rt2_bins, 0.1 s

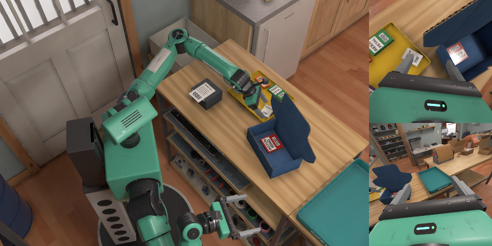R 416 -400 1205, 98 8 -18, 9 -100 1, 110. L 677 175 971, 53 -28 -80, -44 -90 2, 88. Base. Camera 171 -842 2404, 7 58 -81, 98 -19 -5

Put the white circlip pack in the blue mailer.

0 128 128 128 128 128 128 0 135 136 120 128 125 115 52 128 128 128
